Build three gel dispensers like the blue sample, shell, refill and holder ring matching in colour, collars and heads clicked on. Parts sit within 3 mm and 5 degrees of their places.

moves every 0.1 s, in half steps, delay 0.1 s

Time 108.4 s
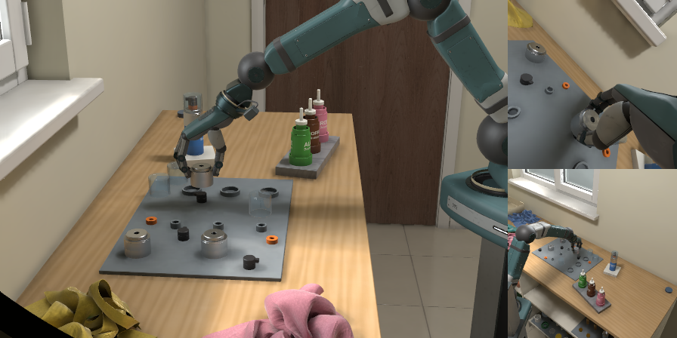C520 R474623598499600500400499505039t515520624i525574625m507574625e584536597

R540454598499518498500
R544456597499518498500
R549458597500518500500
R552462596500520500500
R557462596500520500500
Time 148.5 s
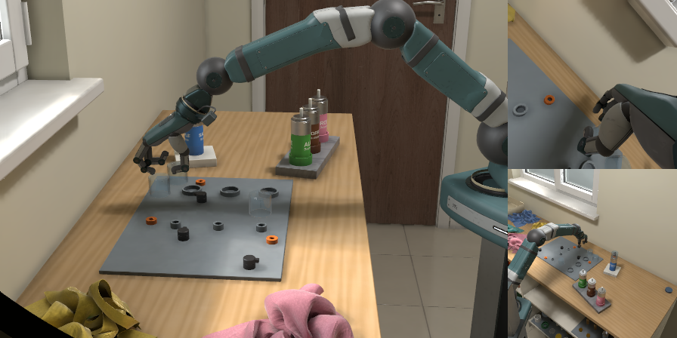C520 R451631588500600500400500498018t516523606i517571608m506544574e564553593

R483532419500488500500
R490534442500492500500
R495532465
R499524486499498503500
R500512494
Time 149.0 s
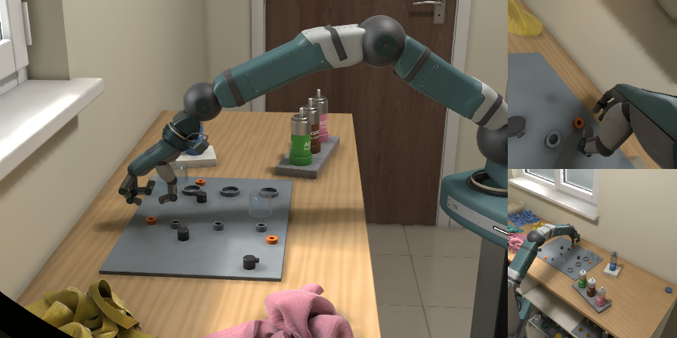C520 R448639573500600500400500491018t516523606i517571608m506544574e560559588

hold
hold
hold
R500518500
R501534497
R501540497
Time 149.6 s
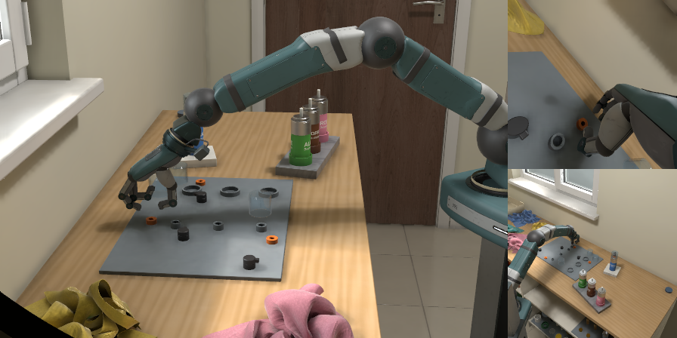C520 R448642573500600500400500490018t516523606i517571608m506544574e559560588

R499530498
R500520500
hold
hold
Rt501504501i500496501
